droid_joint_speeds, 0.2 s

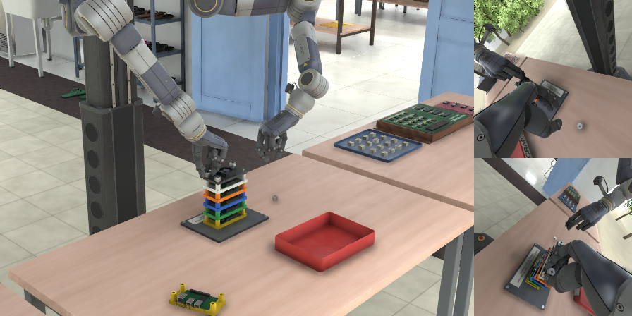R joints 23 97 -144 100 -3 11 77, 361 -50 960, 0 0 -100, -3 100 0, 8, tips 17 34 125, 24 55 125, 6 58 125, -10 41 57, -21 41 51. L joints 49 83 -126 84 -48 55 73, 381 188 946, 0 0 -100, 45 89 0, 22, tips 15 -28 124, 24 -65 125, 6 -65 125, -10 -40 66, -22 -39 60. Torso joints 735. Base. Camera 1619 -1250 1686, -64 67 -37, 72 69 1

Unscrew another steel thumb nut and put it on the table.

[-0.26, -0.22, 0.36, -0.87, -1.21, 1.87, -0.43, 1.00, 0.000, 0.000, 0.000, 0.000, 0.000, 0.000, 0.000, 0.000, 0.000, 0.000, 0.000, 0.000, -0.002, 0.006, -0.003, 0.01, 0.01, 0.00, 0.01, 0.00, 0.00, 0.00, 0.78, 0.000, 0.000, 0.000, 0.000, 0.000, 0.000, 0.000, 0.000, 0.000, 0.000, 0.000, 0.000, 0.000, 0.000, 0.000, -0.004, 0.000, 0.000, 0.00]
